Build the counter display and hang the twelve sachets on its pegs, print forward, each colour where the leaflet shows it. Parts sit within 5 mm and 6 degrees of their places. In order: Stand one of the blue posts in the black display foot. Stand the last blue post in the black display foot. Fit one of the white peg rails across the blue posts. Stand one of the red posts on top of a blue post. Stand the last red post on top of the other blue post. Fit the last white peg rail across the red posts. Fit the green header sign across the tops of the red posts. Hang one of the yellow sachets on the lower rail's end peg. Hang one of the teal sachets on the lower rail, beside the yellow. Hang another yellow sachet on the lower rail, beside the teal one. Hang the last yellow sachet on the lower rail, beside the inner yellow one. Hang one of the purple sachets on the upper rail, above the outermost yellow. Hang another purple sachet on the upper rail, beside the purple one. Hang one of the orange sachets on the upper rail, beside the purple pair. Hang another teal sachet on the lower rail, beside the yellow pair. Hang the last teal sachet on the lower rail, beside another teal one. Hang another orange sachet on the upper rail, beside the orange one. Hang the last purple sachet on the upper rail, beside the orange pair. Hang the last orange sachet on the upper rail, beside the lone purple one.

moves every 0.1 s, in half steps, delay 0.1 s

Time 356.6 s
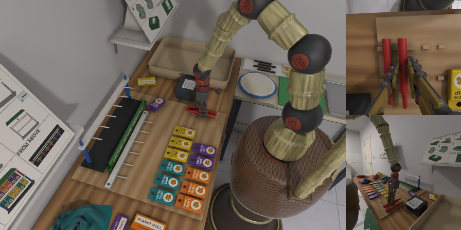C550 R548749471515599496470500405018e569586441

R454438509509500520500
R430446514513500528500
R407448525519500533500
R389446529525502537500
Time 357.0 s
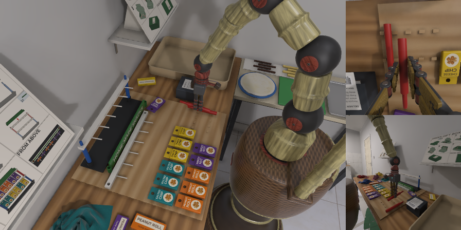C550 R535738475498600505470504405018e574578434

R379442530531502541500
R377438530531502543500
R377434528529504545500
R377432530529504547500
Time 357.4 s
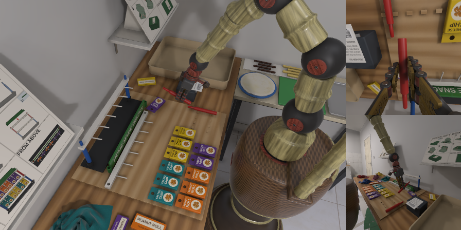C550 R510727481471592525465514407018e575575426

R377428532527506547500
R379424530525506549500
R381420530524504551500
R385418529522502551500
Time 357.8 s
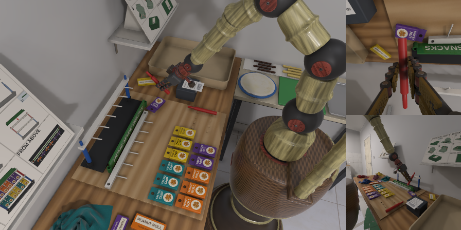C550 R486713488445573541456518412018e573577423

R387416529518500554500
R391418529514494554500
R401426525508484554500
R415444523503476550500
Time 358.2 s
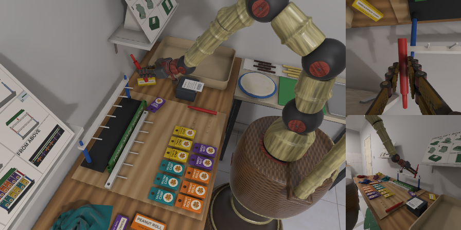C550 R464698493423545545454510412018e568581426

R429466518501472544500
R442490516501476536500
R452506511503482530500
R466512507505490522500
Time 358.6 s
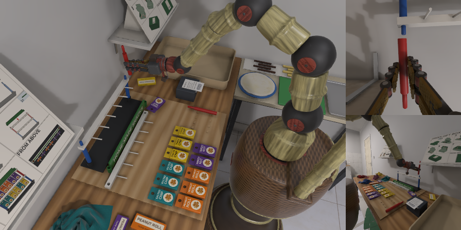C550 R451694497408524532468500405018e561592436

R480512505504494516500
R492506500502498510500
R498502498
hold
